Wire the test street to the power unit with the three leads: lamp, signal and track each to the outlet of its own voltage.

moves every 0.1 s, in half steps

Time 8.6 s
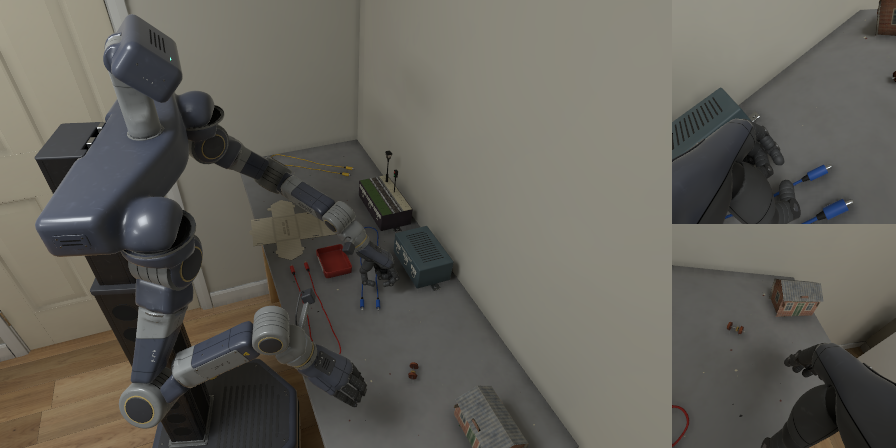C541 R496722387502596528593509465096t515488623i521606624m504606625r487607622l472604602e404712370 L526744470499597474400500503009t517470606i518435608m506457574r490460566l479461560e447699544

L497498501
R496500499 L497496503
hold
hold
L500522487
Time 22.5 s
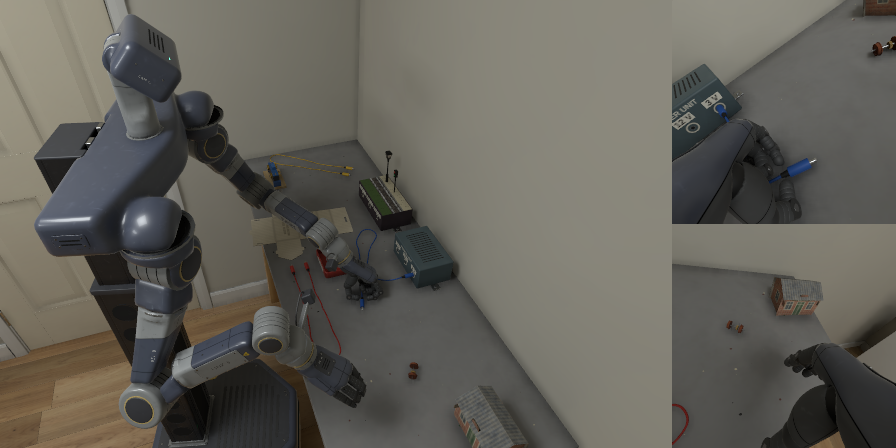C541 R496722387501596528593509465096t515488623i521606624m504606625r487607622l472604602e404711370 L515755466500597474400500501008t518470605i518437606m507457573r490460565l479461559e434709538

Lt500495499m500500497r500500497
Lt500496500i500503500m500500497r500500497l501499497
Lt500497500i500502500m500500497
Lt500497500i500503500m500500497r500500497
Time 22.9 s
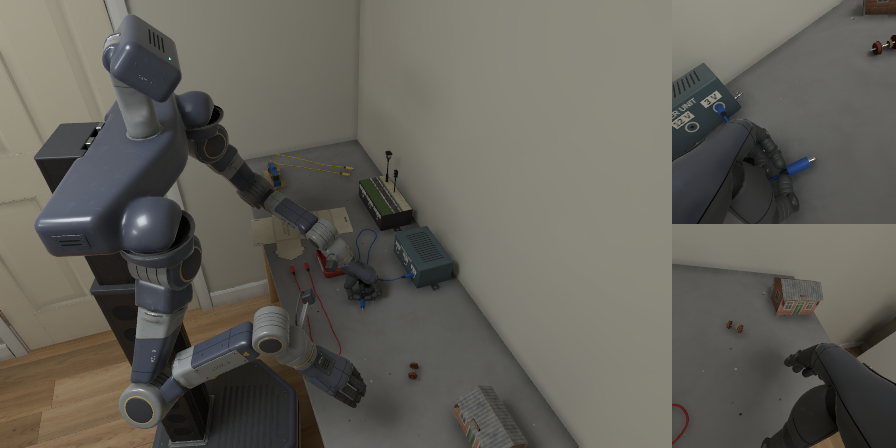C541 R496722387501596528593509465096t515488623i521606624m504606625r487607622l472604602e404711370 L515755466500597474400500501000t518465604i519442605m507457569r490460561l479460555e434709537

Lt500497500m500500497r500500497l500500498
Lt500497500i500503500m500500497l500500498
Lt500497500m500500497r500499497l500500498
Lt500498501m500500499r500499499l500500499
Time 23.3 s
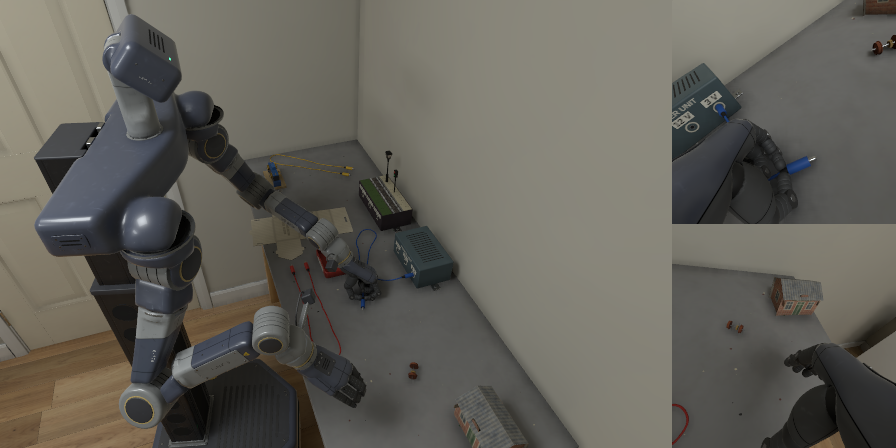C541 R496722387501596528593509465096t515488623i521606624m504606625r487607622l472604602e404711370 L515755466500597474400500501000t518462604i519444605m507457565r491460558l479460552e434709537

Lt499502501i499498501m500500502r500500502l500500502
Lt499506503i499494502m500500506r500501506l500501505
Lt499507504i499493503
Lt499508504i499493503
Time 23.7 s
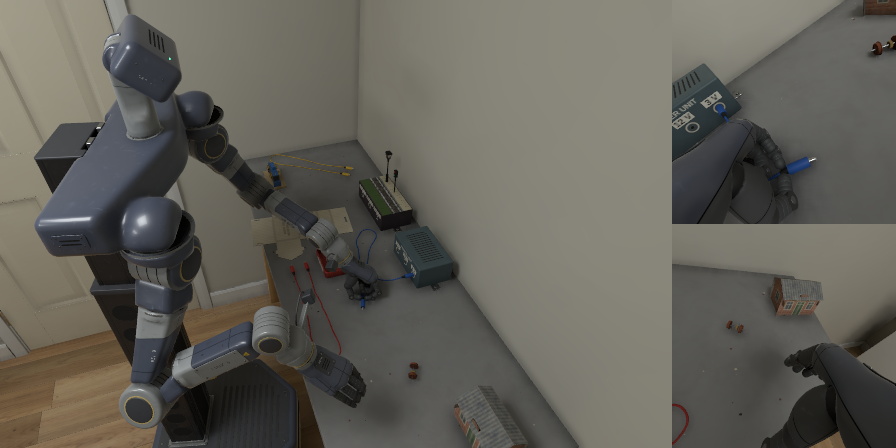C541 R496722387501596528593509465096t515488623i521606624m504606625r487607622l472604602e404711370 L515755466500597474400501501000t518464604i518441606m507457570r491460562l479461556e434709538

Lt499507503i499494503m500500502r500500502l500500502
L497506503t499507502i499495502m499500504r500500502
Lt499507502i499495502l500500502
L496506505t499499501i500503501r499499502
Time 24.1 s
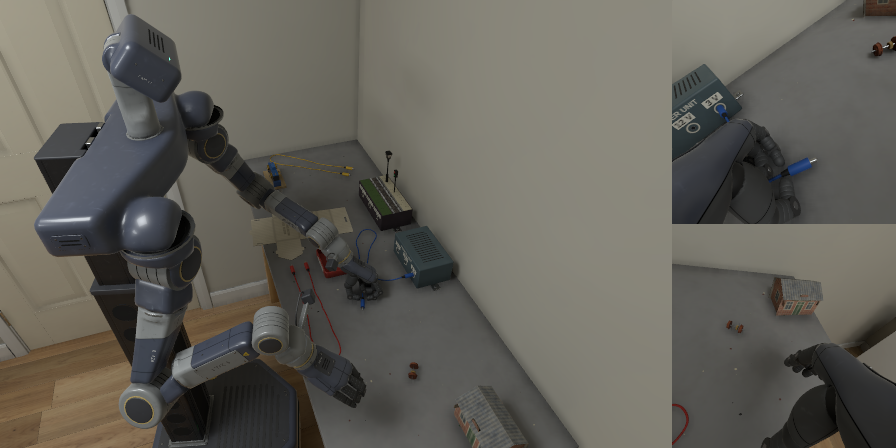C541 R496722387501596528593509465096t515488623i521606624m504606625r487607622l472604602e404711370 L515754466500596474400501501007t518469605i518437607m506457574r491460565l479461558e434709538

Lt500498501
hold
Lt500497500i501505500
Lt499497500i500505500
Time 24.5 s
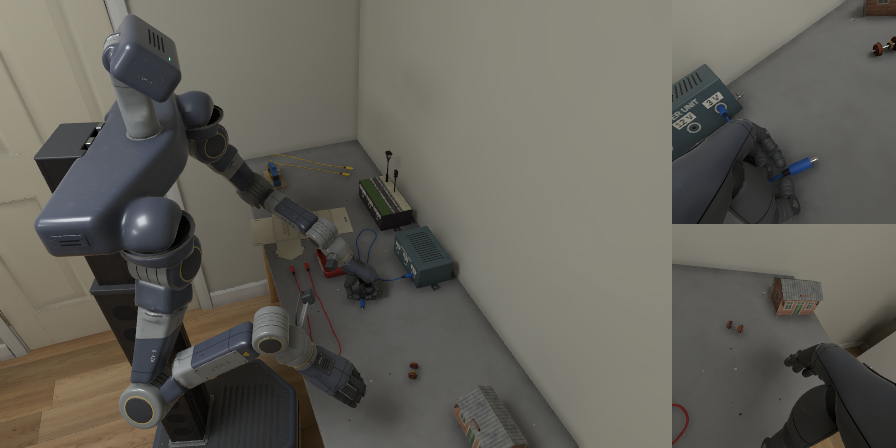C541 R496722387501596528593509465096t515488623i521606624m504606625r487607622l472604602e404711370 L515754467500596474400501501004t518468606i518440608m506457574r490460566l478461559e434709538

Lt499497500i500505500
Lt499497501i500504501
Li501504501
Lt500497500i501504500
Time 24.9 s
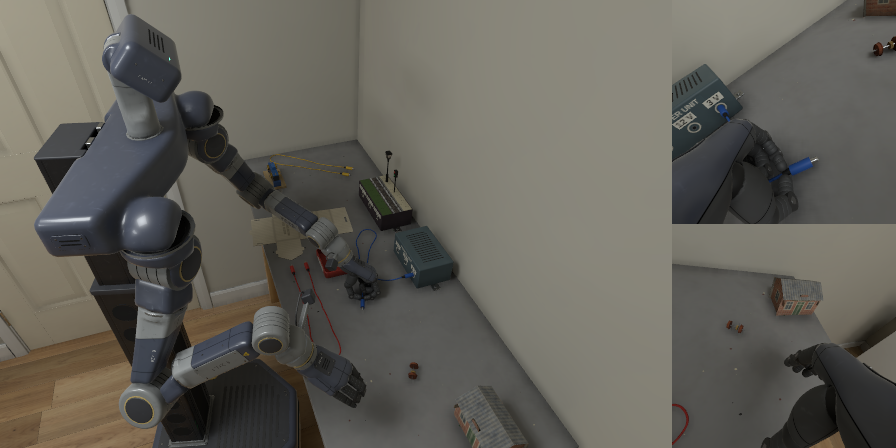C541 R496722387501596528593509465096t515488623i521606624m504606625r487607622l472604602e404711370 L515754467500596474400501501000t518464606i519445608m506457574r490460566l478461559e434709538

Lt500501500i500501500
L497508501t500498499i500503499m500500499r500500499
Lt500496498i500505497m501500497r500500497l501500498
Lt501494498i501506497
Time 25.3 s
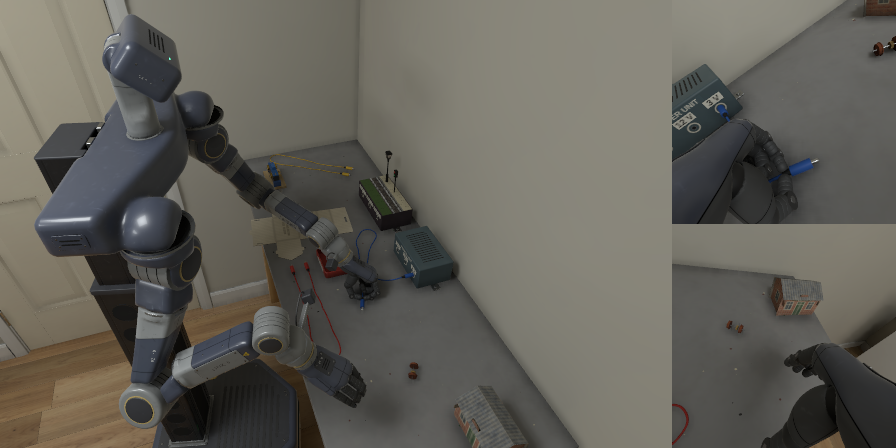C541 R496722387501596528593509465096t515488623i521606624m504606625r487607622l472604602e404711370 L515754467500596474400501501000t518464605i519447607m506457573r490460565l479461559e434709538

Lm500500497r500500497l501499497
Lt500495498m500500497r500500497
Lm500500497l501500498
Lm500500497r500500497l500500498
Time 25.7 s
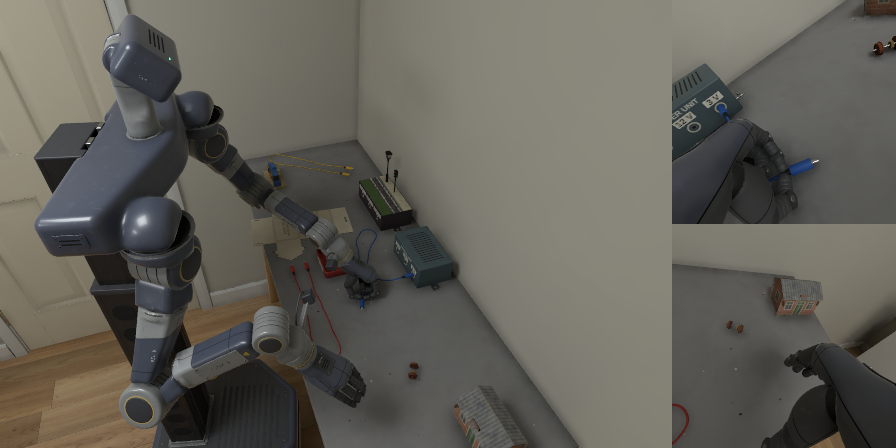C541 R496722387501596528593509465096t515488623i521606624m504606625r487607622l472604602e404711370 L515755467500597474400501501000t518463605i520447607m507457568r490460561l479461555e434709538

hold
Lm500500497r500499497l500500498
L497502501t500492496i501507496m500500497r500499497l500499498e505496504
L497496501t500491496i501508496m500500497l500499498e506494506
L497486501t501491496m500499498r500499498l500499498
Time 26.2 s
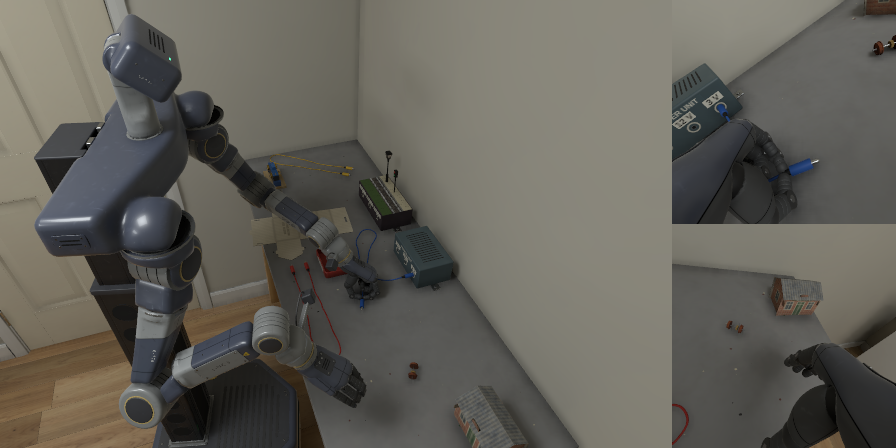C541 R496722387501596528593509465096t515488623i521606624m504606625r487607622l472604602e404711370 L515754467500597474400500501000t518463605i519447607m507457565r490459558l478460553e435708538

L497476501t501493497m500499498
L495464515500490500500t501495498i501505498r500499499l500499499
L489452539501474503500t500496498i501504498m500499499r500499499
L482448566503458505500e470510501
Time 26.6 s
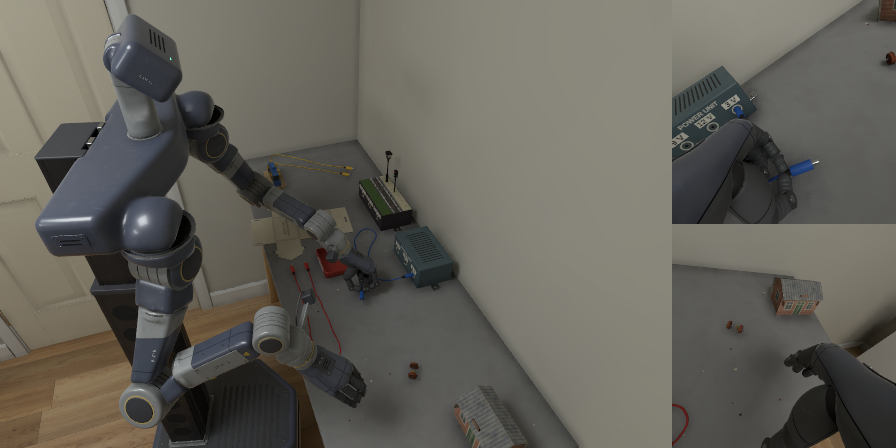C541 R496722387501596528593509465096t515488623i521606624m504606625r487607622l472604602e404711370 L514747471501597474400499492000t518463606i519447608m507456563r490458556l478459551e433708539

L478452590502446507500t501495498i501506497e462512500
L475460606499440508500t501493497e457512496
L475468612499438510500i501507496e458512494
L474476614497440509500t501491496i502508495e461510491
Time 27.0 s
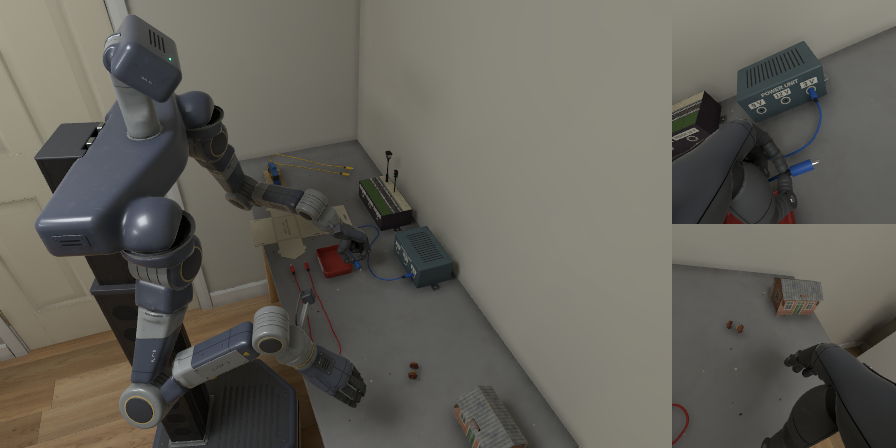C541 R496722387501596528593509465096t515488623i521606624m504606625r487607622l472604602e404711370 L510738492507597476413493451000t518463606i519447608m507455563r490458556l478458551e423711538

L474482614497440509500t501490495i502509494e465508490
L474488616497438508500i501510494e472506490
L473492618496438507500e477506492
L475496618494438506500t502490495e483504494
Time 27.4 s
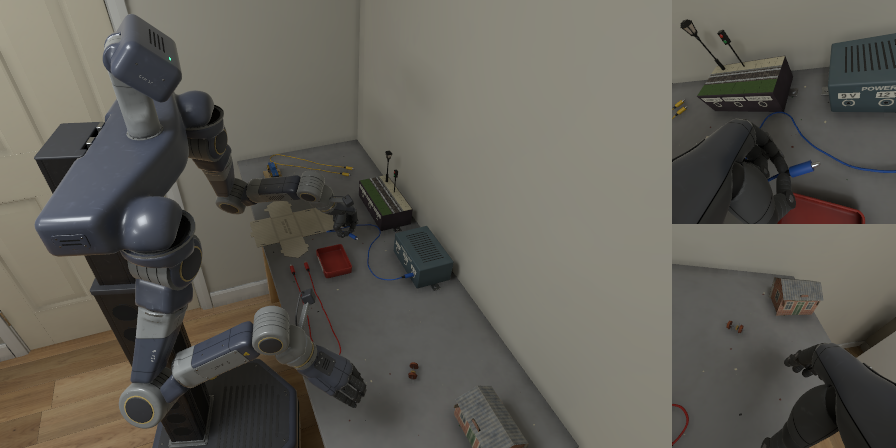C541 R496722387501596528593509465096t515488623i521606624m504606625r487607622l472604602e404711370 L505735518513596476445487418000t516462606i519448608m507455563r490458556l478458551e416713536

L475500616492440506500e490502499
L477506617492440504500t502492496i502508495e493500502
L477510617493440502500i502508496e497496508
L478514615491440501500t502496498i501505498r499499499e501494511
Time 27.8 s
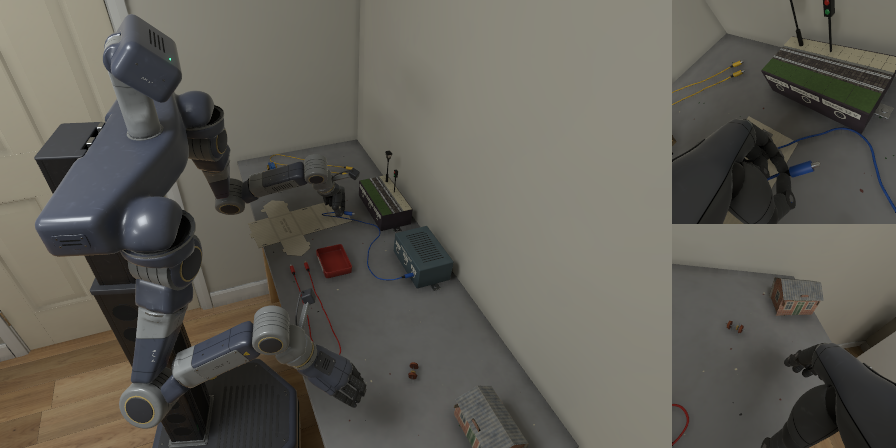C541 R496722387501596528593509465096t515488623i521606624m504606625r487607622l472604602e404711370 L500736544521595477488479403000t516462606i520448608m507455563r490458556l478458551e414713536

L479520613490438499500e504494512
L481526601491444497500t501495498i499506497e504494512
L484530583493454496500i500505497
L490530560495464496500t501493497i501506496
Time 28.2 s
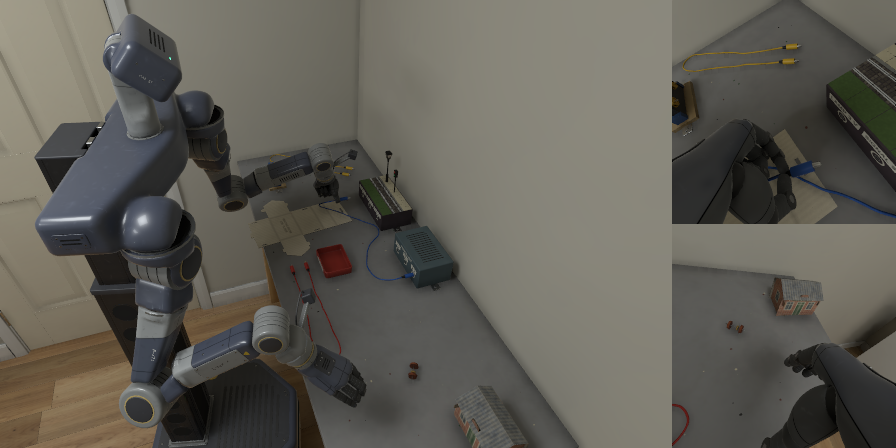C541 R496722387501596528593509465096t515488623i521606624m504606625r487607622l472604602e404711370 L497742566531593481528471408000t517463607i519448608m507455563r489457556l478458551e415712538

L494526538497476497500t502492496i501507495
L497518522499486497500t501494498i501505497
hold
hold
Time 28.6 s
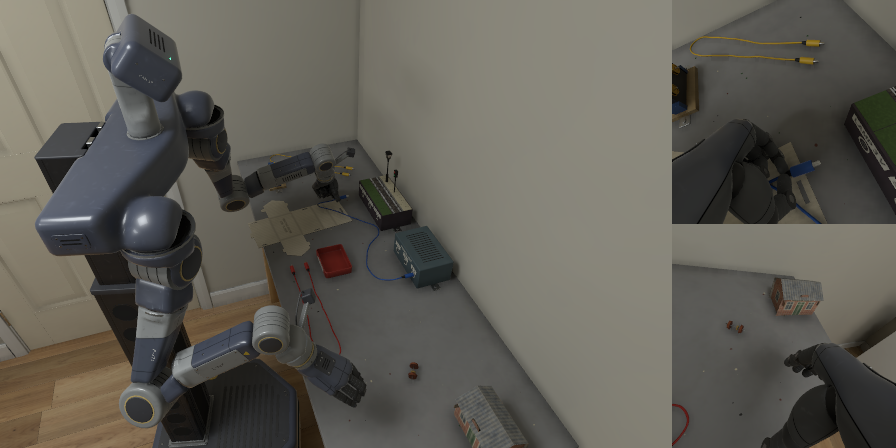C541 R496722387501596528593509465096t515488623i521606624m504606625r487607622l472604602e404711370 L496746572535592483539469413000t517463607i519448608m507455563r489457556l478458551e415712538

hold
hold
hold
L499500497
hold
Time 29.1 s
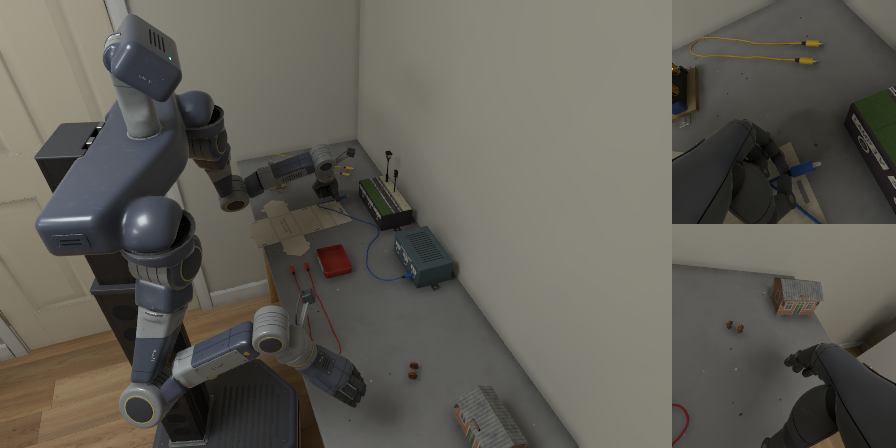C541 R496722387501596528593509465096t515488623i521606624m504606625r487607622l472604602e404711370 L496746572535592483538469413000t517463607i519448608m507455563r489457556l478458551e415712538

hold
hold
L513502506499496504500
L528504512497494509500
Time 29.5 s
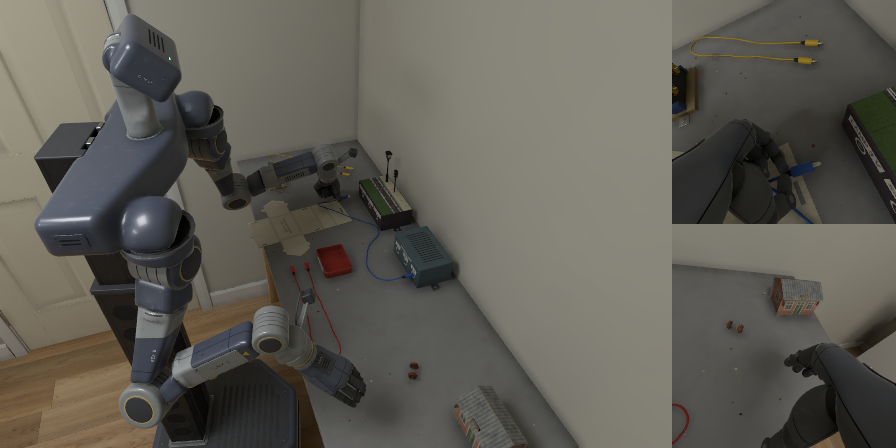C541 R496722387501596528593509465096t515488623i521606624m504606625r487607622l472604602e404711370 L498747573533593483541470414000t517463607i519448608m507455563r489457556l478458551e417711539

L533504513494494511500
L533502513495496509500
L530500512498498506500
L526498511499498502500
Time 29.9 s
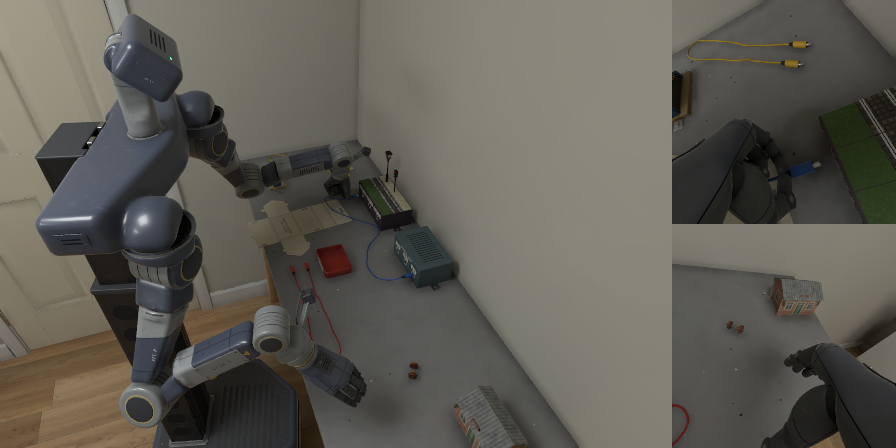C541 R496722387501596528593509465096t515488623i521606624m504606625r487607622l472604602e404711370 L505748576528594481545470416000t517463607i519448608m507455563r489457556l478458551e427706546

L521496507e522484516
L517496506
L515498505
L513500504
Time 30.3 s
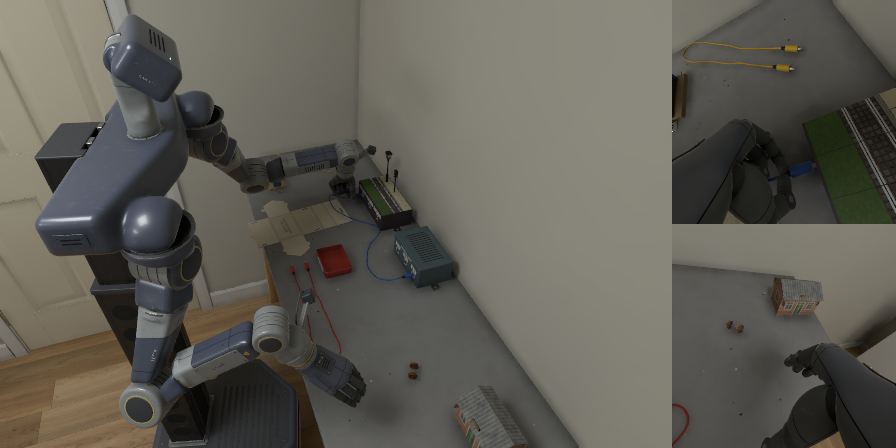C541 R496722387501596528593509465096t515488623i521606624m504606625r487607622l472604602e404711370 L509748577528594481545470416000t516463607i519448609m507455563r489457556l478458551e431703549

L509498503t502494496i501506496
Lt503493496i501507496
Lt503492495i501508495
Lt503491495i501509495
